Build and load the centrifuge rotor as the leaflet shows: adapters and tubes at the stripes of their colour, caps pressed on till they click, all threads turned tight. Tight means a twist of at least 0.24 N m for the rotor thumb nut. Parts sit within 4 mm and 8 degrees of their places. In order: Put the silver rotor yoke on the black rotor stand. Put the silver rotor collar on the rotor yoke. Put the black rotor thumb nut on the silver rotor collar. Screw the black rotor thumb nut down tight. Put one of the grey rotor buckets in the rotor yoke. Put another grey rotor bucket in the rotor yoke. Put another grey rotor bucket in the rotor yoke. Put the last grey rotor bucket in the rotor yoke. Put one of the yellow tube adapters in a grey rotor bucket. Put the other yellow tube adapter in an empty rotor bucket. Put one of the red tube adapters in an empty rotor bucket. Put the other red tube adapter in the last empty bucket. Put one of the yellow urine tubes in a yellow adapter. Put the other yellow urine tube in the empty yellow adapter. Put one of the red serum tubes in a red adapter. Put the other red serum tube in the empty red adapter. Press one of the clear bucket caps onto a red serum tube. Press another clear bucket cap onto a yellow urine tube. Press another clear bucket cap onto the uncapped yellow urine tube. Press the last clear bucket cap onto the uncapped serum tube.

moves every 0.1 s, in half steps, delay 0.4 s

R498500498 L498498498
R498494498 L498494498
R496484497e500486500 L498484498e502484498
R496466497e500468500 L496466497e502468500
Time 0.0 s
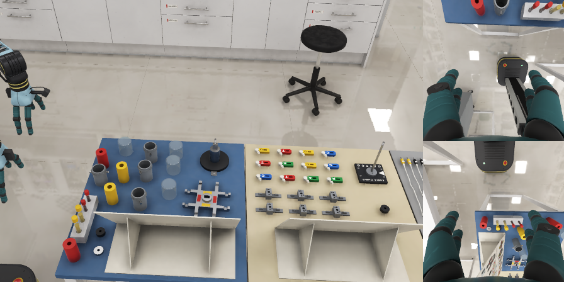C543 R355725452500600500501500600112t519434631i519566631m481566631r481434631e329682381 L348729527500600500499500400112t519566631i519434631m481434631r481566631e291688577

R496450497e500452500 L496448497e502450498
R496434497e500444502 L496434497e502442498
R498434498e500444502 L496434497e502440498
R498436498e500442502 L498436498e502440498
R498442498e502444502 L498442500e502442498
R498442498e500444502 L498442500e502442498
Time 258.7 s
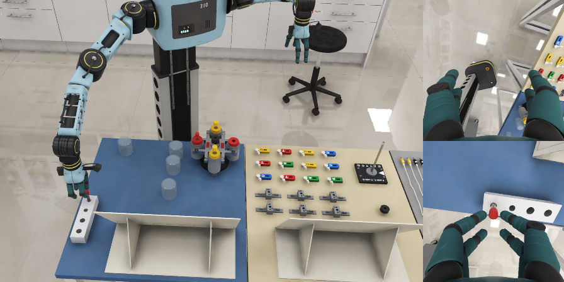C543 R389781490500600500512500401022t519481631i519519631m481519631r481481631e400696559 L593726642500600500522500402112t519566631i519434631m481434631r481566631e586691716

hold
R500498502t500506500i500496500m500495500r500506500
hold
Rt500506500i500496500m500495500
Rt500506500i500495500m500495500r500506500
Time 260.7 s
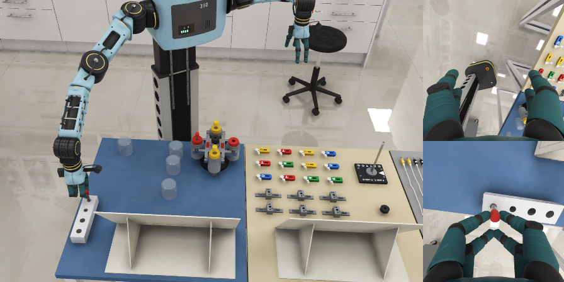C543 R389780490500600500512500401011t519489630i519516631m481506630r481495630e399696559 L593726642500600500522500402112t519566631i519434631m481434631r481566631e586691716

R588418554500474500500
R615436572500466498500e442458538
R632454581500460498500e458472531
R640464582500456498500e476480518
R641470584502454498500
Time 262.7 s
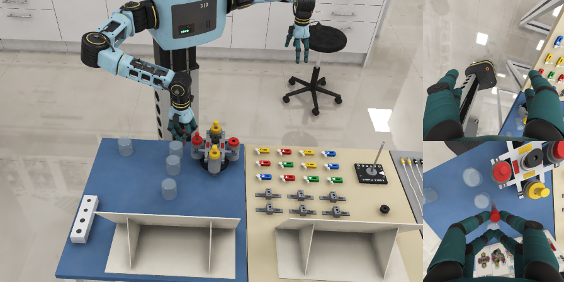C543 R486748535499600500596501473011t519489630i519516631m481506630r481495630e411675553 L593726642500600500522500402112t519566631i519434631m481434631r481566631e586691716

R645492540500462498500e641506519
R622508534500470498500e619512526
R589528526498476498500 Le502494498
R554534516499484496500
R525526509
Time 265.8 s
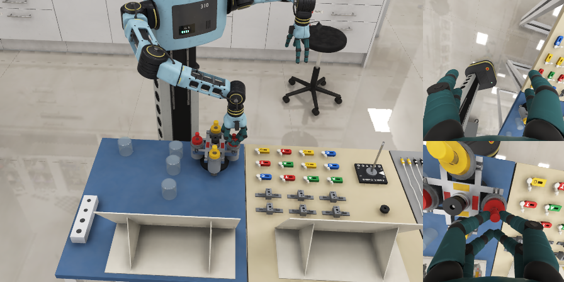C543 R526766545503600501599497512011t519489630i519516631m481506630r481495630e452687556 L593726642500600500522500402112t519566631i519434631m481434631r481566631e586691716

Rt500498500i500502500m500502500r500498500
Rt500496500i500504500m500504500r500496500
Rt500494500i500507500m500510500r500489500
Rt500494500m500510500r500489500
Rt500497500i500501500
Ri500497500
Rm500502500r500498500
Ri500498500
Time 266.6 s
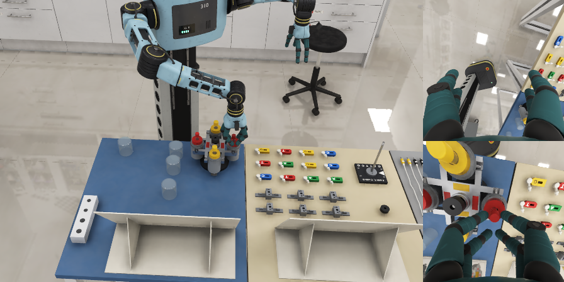C543 R526766545503600501599497512024t519482631i519522631m481514631r481486631e452687556 L593726642500600500522500402112t519566631i519434631m481434631r481566631e586691716

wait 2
R498474502t500487500i500512500m500513500r500487500
R489452502t500483500i500517500m500518500r500482500
R454442508498502500500t500485500e453460481
R410450514500504500500m500509500r500491500e411456474
R370466521500508500500
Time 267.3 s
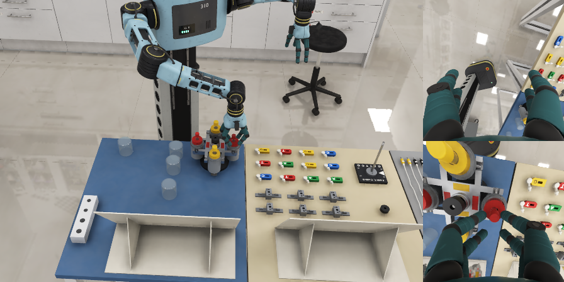C543 R526766545503600501599497512023t519481631i519519631m481519631r481481631e451687556 L593726642500600500522500402112t519566631i519434631m481434631r481566631e586691716

R345480527502508502500
R332492529502510502500
R328498530502510502500
R328500530502512502500e343488525 Le502496498
R328500532501512504500 Le503502496
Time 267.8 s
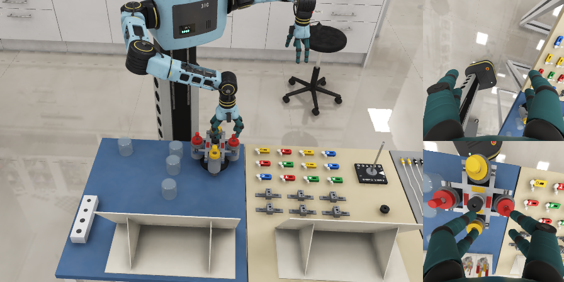C543 R509756548503600499600497509056t519464631i519536631m481536631r481464631e433679551 L593726642500600500522500402112t519566631i519434631m481434631r481566631e586690716

R328500532503512505500
R330502532503512505500
R330502532503512505500
R330502530501512504500
R330502530501512504500
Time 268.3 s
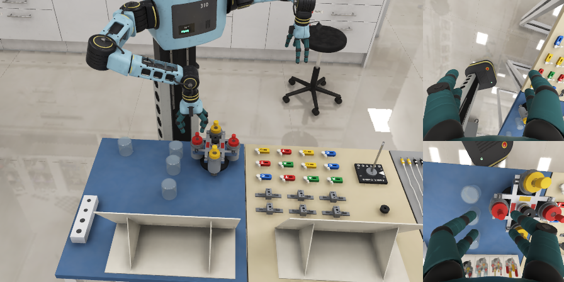C543 R479756553503600499600497502056t519464631i519536631m481536631r481464631e401677557 L593726642500600500522500402112t519566631i519434631m481434631r481566631e586690716

R330506530501512504500
R334522531501512504500
R342544531501510504500e427522670
R367574525501510504500e457514626
R399598520e479500569
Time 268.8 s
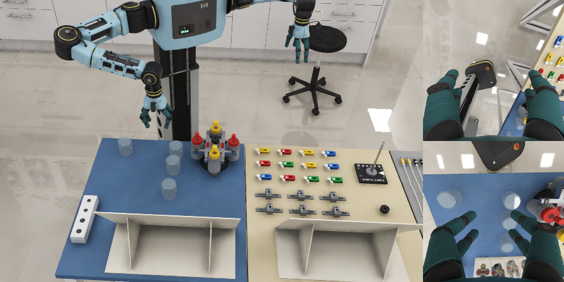C543 R442756559502600499600498493056t519464631i519536631m481536631r481464631e370682582 L593726642500600500522500402112t519566631i519434631m481434631r481566631e586691716

R437604513501506504500e495482505
R464592508500504502500e508478467
R483562503
hold
hold
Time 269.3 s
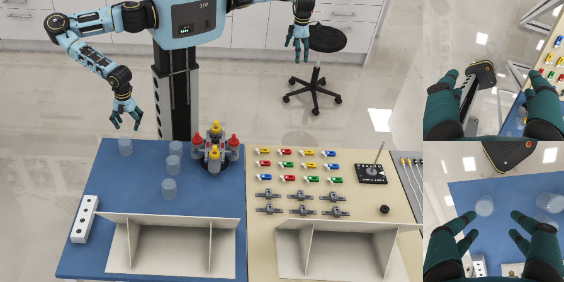C543 R418768563501600500599499487056t519464631i519536631m481536631r481464631e361684604 L593726643500600500522500402112t519566631i519434631m481434631r481566631e586690716

hold
hold
hold
hold
hold
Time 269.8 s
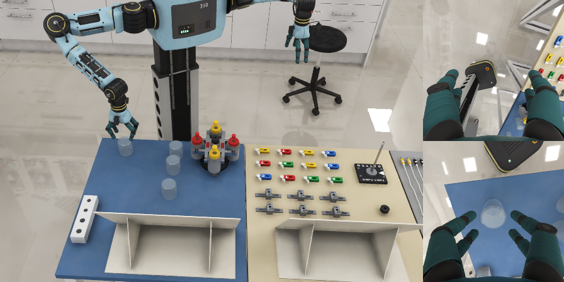C543 R415778564500600500599500486056t519464631i519536631m481536631r481464631e362682600 L593726642500600500522500402112t519566631i519434631m481434631r481566631e586690716

R502500502
hold
R502500502
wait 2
R498514498
R497530493500500502500
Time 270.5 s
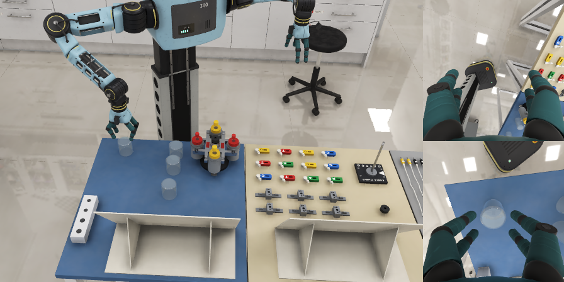C543 R415778564500600500599500486056t519464631i519536631m481536631r481464631e362682600 L593726642500600500522500402112t519566631i519434631m481434631r481566631e586690716

R497546493
R499554496
R498550500
R500542502
R500526502
hold
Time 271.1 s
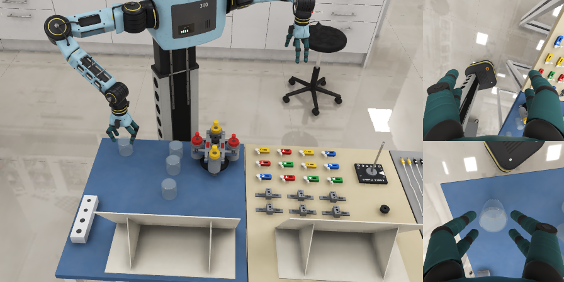C543 R415784563499600500599501486056t519464631i519536631m481536631r481464631e364683595 L593726642500600500522500402112t519566631i519434631m481434631r481566631e586690716

hold
hold
hold
Rt500505500i500495500m500495500r500505500
hold
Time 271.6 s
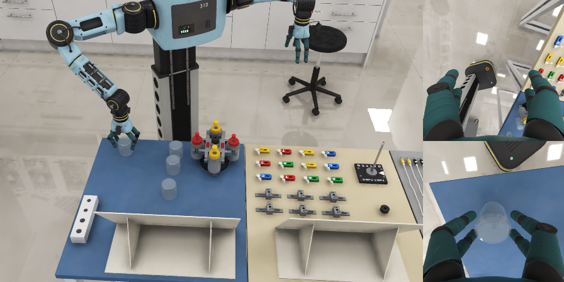C543 R415790563499600500599501486056t519464631i519536631m481536631r481464631e366684590 L593726642500600500522500402112t519566631i519434631m481434631r481566631e586690716

Rt500505500i500495500m500495500r500505500
Rt500505500i500495500m500495500r500505500
Rt500505500i500495500m500495500r500505500
Rt500500501i500495500m500495500r500505500
Rt500501500i500498500m500498500r500502500
Rt500510497i500485496m500485496r500515496
Rt500520494i500472491m500472491r500528490
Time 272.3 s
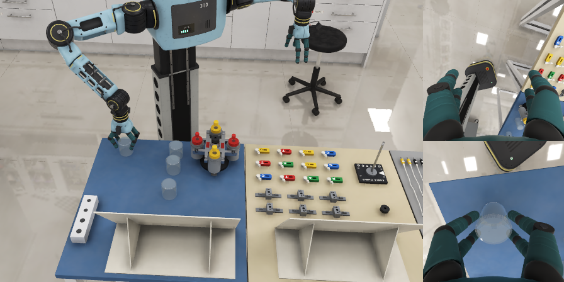C543 R415790563499600500599501486045t519470631i519531631m481530631r481470631e366684590 L593726642500600500522500402112t519566631i519434631m481434631r481566631e586690716

Rt500525491i500464485m500464485r500536484
R498496502t500523492r500535485
R500492502
R502480502t499521493
R504464501500496500500e491490517
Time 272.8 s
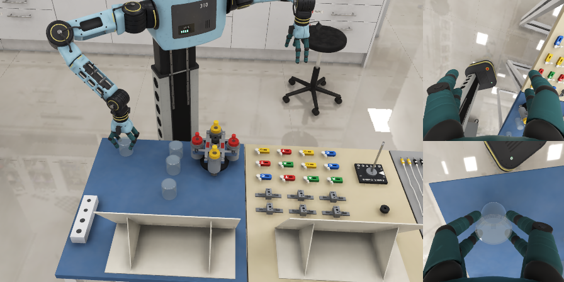C543 R415790563499600500599501486039t519473630i519528631m481528631r481473631e366684590 L593726642500600500522500402112t519566631i519434631m481434631r481566631e586690716

R521444498500490500500e491488515
R550424493500478500500
R583414489500466500500
R613412484500454500500
R631414483500446500500
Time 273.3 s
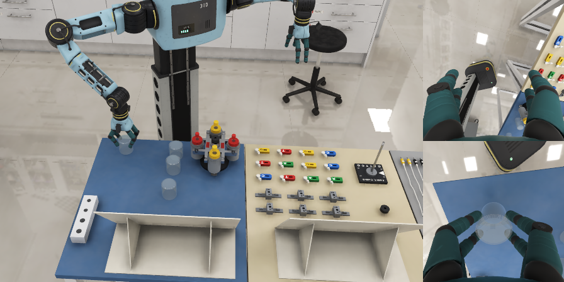C543 R416785563499600500599500488039t519474630i519528631m481528631r481474631e364683593 L593726642500600500522500402112t519566631i519434631m481434631r481566631e586690716

R642418481500440500500
R646422481500436500500
R648424480500434500500
R648424480500434498500e612488394
R648424482500436498500e621478404
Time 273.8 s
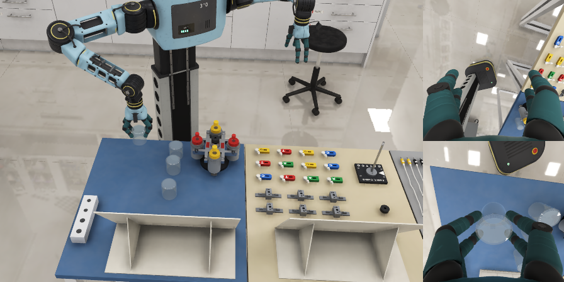C543 R437768559499600500598501518039t519474630i519528631m481528631r481474630e371683582 L593726642500600500522500402112t519566631i519434631m481434631r481566631e586690716

R648426482500440498500
R648430482498442498500
R639454484498450498500
R620496487498460498500
R585536491500472498500
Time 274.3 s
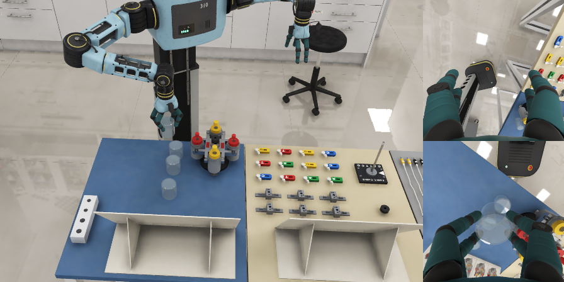C543 R467753555499600500581501559039t519474630i519528631m481528631r481474630e393681561 L593726642500600500522500402112t519566631i519434631m481434631r481566631e586691716

R546562494
R517560497
R500542500498498498500
hold
hold
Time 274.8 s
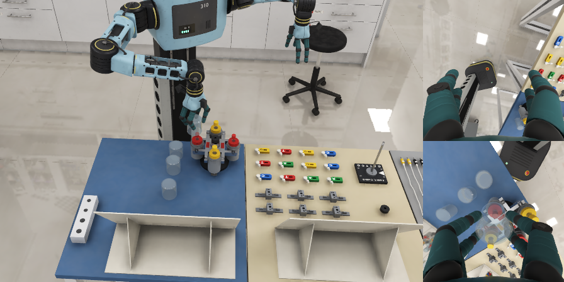C543 R490752552499600500562500578039t519474630i519528631m481528631r481474630e415682552 L593726642500600500522500402112t519566631i519434631m481434631r481566631e586691716

hold
hold
Ri501464485m501465485r501533486
hold
hold
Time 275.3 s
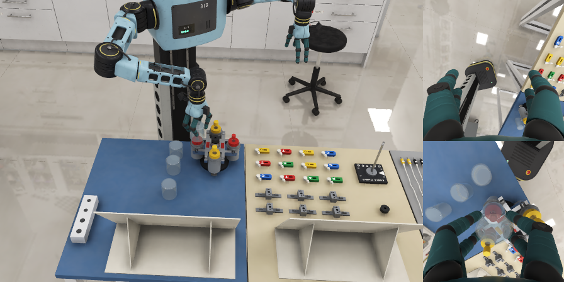C543 R490758552500600499562500579039t519474630i519528631m481528631r481474630e416684552 L593726642500600500522500402112t519566631i519434631m481434631r481566631e586691716

R496498501
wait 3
R494508499501500494500
R490516498500500488500
R486522498501500484500
R486522499501500484500
R489518502500500488500
R494514501
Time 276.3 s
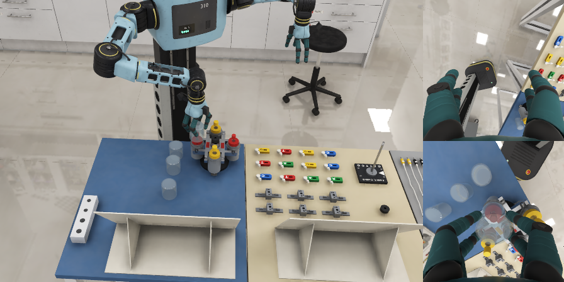C543 R489759552504600500562498579039t519474630i519528631m481528631r481473631e414685553 L593726642500600500522500402112t519566631i519434631m481434631r481566631e586691716

R498510502
R500506500
R502504500
R504502501
R506502501499500506500
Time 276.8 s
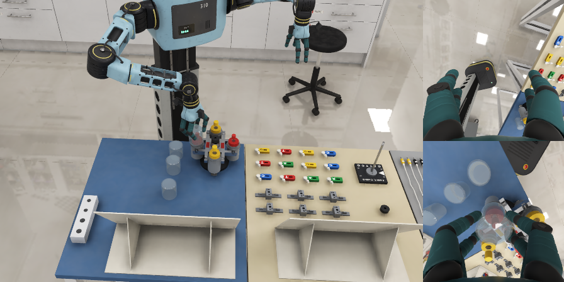C543 R488763552510600500561494579039t519474630i519528631m481528631r481473631e409687554 L593726642500600500522500402112t519566631i519434631m481434631r481566631e586691716

R508500501500500510500
R506502501499500514500t499520494i501464484m501465484r501533486e540494491
R504504501500500512500
R500506502500500510500
R498508502
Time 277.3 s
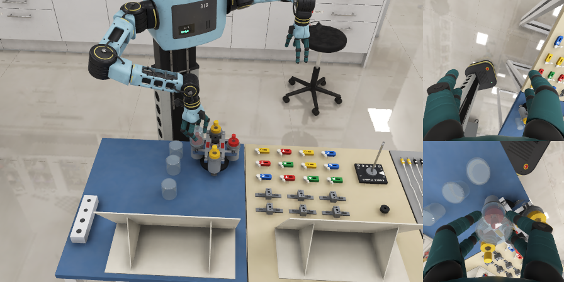C543 R489763551508600500561496579039t519474630i519528631m481528631r481473631e412687553 L593726642500600500522500402112t519566631i519434631m481434631r481566631e586691716

hold
Ri501465485m501466485r501533486
hold
hold
hold
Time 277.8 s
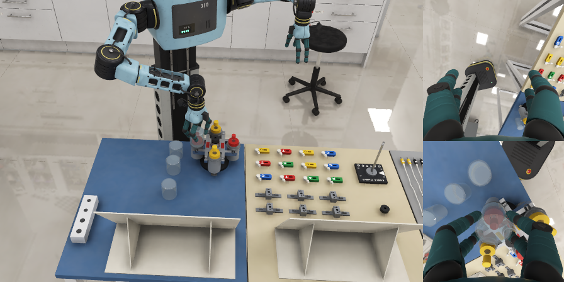C543 R490765551501600500562499579039t519473630i519528631m481527631r481473631e416687553 L593726642500600500522500402112t519566631i519434631m481434631r481566631e586690716

R498508502i501465485m501465485r501533486
R498516502i501465484m501465484r501533486
R498522502i501465485m501465485r501533486
R496526501i501465485m501466485r501533486
R496526501t499522493i500466486m500466486r500534486
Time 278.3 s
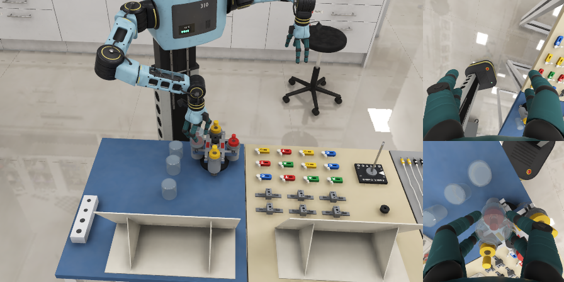C543 R490765551501600500561499579039t519473630i519528631m481527631r481473631e416687553 L593726642500600500522500402112t519566631i519434631m481434631r481566631e586690716

hold
R496514499
R496502499
R496496499
R496490499
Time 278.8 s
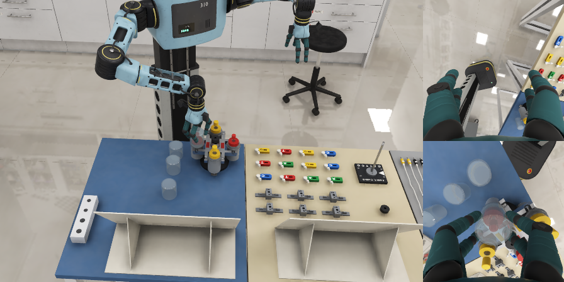C543 R490765552501600499561500579039t519473630i519527631m481527631r481473631e416687553 L593726643500600500522500402112t519566631i519434631m481434631r481566631e586690716

R496490501
hold
R497492504
hold
hold
hold
